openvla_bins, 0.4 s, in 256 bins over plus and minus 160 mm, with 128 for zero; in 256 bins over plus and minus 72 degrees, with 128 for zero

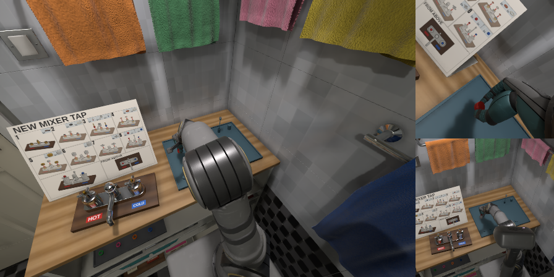R -125 50 734, 0 72 69, -51 -60 62, 5, tips 12 27 104, 13 53 105, 6 37 53. Base. Camera 624, 0 -72 -69

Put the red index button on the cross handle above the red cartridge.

59 152 72 129 112 113 0 128 128 128 128 128 128 128 128 128 128 128 128
